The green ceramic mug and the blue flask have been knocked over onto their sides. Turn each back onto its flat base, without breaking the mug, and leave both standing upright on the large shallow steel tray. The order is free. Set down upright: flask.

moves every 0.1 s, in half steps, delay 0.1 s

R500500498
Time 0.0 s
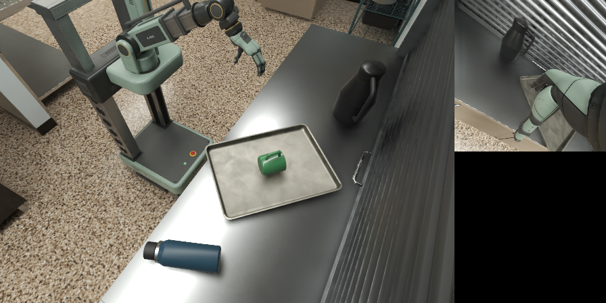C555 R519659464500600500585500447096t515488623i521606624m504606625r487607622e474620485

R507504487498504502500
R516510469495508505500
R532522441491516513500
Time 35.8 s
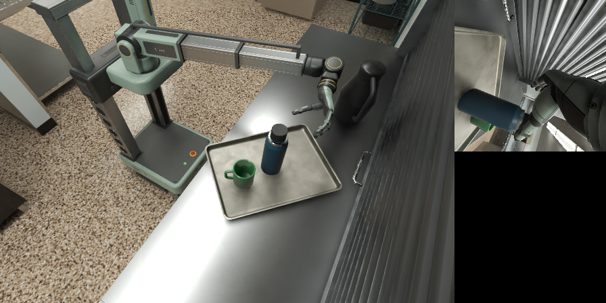C555 R566671399417532455547500412096t515488623i521606624m504606625r488607622e570653454

hold
hold
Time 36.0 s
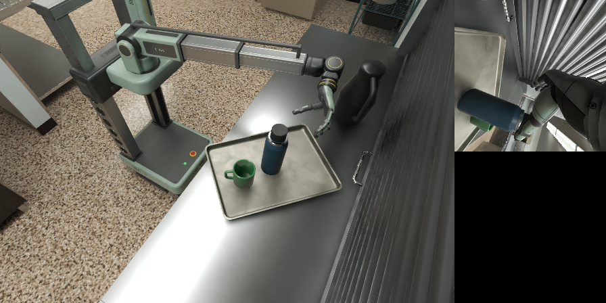C555 R566670399417532455547500412096t515488623i521606624m504606625r488607622e571652454

hold
hold
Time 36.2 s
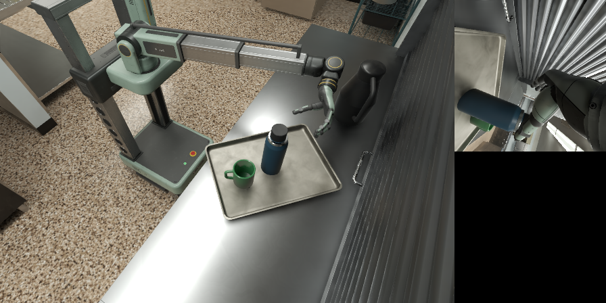C555 R566670399417532455547500412096t515488623i521606624m504606625r488607622e571652454

hold
hold
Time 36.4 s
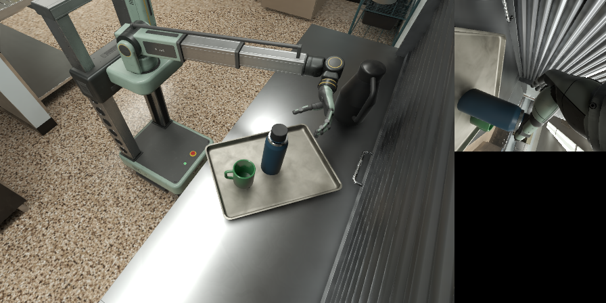C555 R566670399417532455547500412096t515488623i521606624m504606625r488607622e571652454

hold
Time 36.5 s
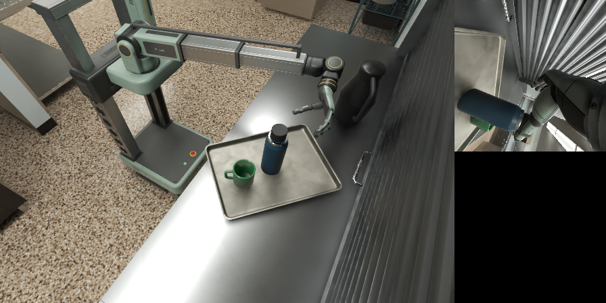C555 R566670399417532455547500412096t515488623i521606624m504606625r488607622e571652454

hold
hold
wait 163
done
